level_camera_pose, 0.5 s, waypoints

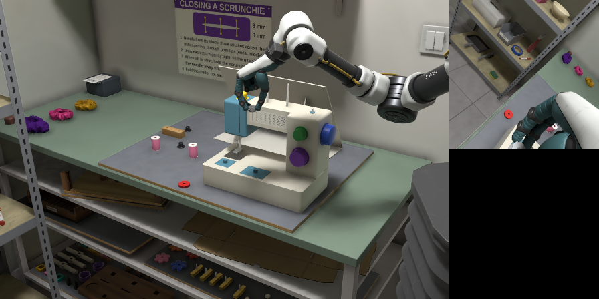R 58 456 1244, -1 100 0, -93 -1 36, 14, tips 16 30 124, 24 60 125, 6 58 125, -10 41 59, -21 40 54. Base. Camera 1570, -1 42 91, 100 2 0
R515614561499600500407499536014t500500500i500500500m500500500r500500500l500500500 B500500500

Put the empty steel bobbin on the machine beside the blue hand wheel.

R515614561499600500407499536000t500506498i499498499m500497499r500501501l500500502 B440439543
